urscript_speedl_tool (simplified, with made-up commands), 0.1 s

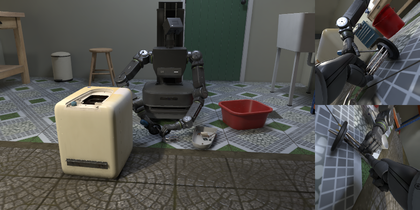R -71 703 1538, -19 94 -28, 98 16 -12, 0, tips 53 82 65, 19 39 47, 5 26 51, -8 22 49, -23 31 59. L 36 751 1592, -55 82 -15, 81 57 16, 0, tips 14 -33 103, 17 -49 105, 2 -42 104, -10 -41 102, -24 -47 92. Base. Camera 779, 0 31 95, 100 0 0

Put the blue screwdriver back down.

right: speedl(in_tool([0.005, 0.004, -0.023, 0.00, 0.00, 0.00]), a=5)
right: rq_move(255)
right: set_thumb([0.000, 0.000, 0.000])
right: set_index([0.000, 0.000, 0.000])
right: set_middle([0.000, 0.000, 0.000])
right: set_ring([0.000, 0.000, 0.000])
right: set_little([0.000, 0.000, 0.000])
left: speedl(in_tool([0.000, 0.000, 0.000, 0.00, 0.00, 0.00]), a=5)
left: rq_move(255)
left: set_thumb([0.000, 0.000, 0.000])
left: set_index([0.000, 0.000, 0.000])
left: set_middle([0.000, 0.000, 0.000])
left: set_ring([0.000, 0.000, 0.000])
left: set_little([0.000, 0.000, 0.000])
set_base([0.000, 0.000, 0.00])
